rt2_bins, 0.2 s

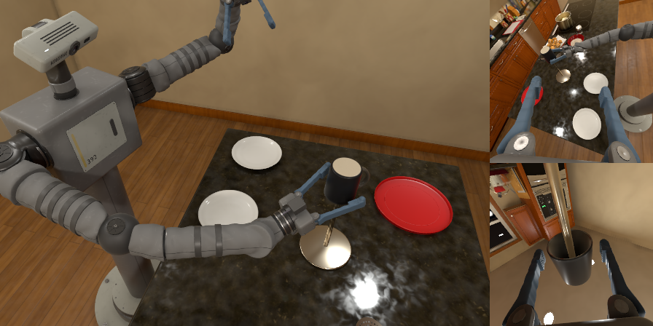R 812 159 289, 51 80 30, -84 54 0, 117. L 416 364 523, 55 -58 -60, -84 -37 -40, 124. Camera 899 -477 922, -37 63 -69, 86 51 0

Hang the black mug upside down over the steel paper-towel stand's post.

0 128 128 128 128 128 128 0 128 128 128 128 128 128 0
